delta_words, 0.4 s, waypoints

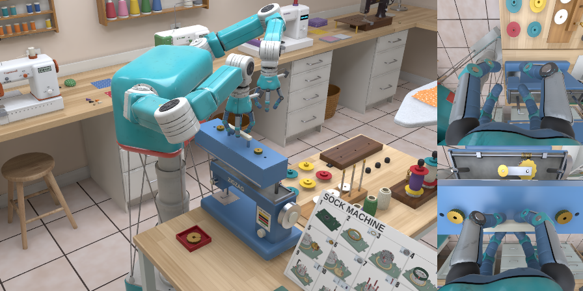R 61 651 1259, 0 100 0, -12 0 -99, 21, tips 0 -17 121, 17 0 122, 0 18 122, -17 0 122. L 183 695 1557, 1 100 0, 99 -1 -14, 41, tips 0 27 123, 28 0 124, 0 -27 123, -28 0 123. Base. Camera 1058, 0 49 87, 100 0 0

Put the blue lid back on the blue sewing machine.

R right 48 down 1 away 44 tipaway 0 close 15t500526481i462500468m500461467r538500468 L right 0 open 1t500501500i500500500m500500500r500500500 B500500500
